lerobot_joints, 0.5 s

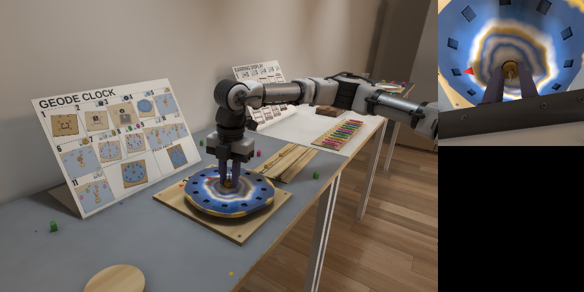R joints 11 95 -87 93 -85 93 -29, 685 315 60, 0 0 -100, -93 -36 0, 23. Torso joints 598. Base. Camera 203 750 426, 71 -59 -38, -63 -77 1
{"j1.pos": 11.1, "j2.pos": 95.0, "j3.pos": -86.6, "j4.pos": 92.7, "j5.pos": -85.1, "j6.pos": 93.3, "j7.pos": -28.9, "grip.pos": 21, "t1.pos": 597.6, "forward.pos": 0.0, "left.pos": 0.0, "turn_left.pos": 0.0}

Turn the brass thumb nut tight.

{"j1.pos": 11.3, "j2.pos": 95.9, "j3.pos": -87.6, "j4.pos": 93.1, "j5.pos": -84.6, "j6.pos": 92.1, "j7.pos": 33.3, "grip.pos": 11, "t1.pos": 598.7, "forward.pos": 0.0, "left.pos": 0.1, "turn_left.pos": 0.0}
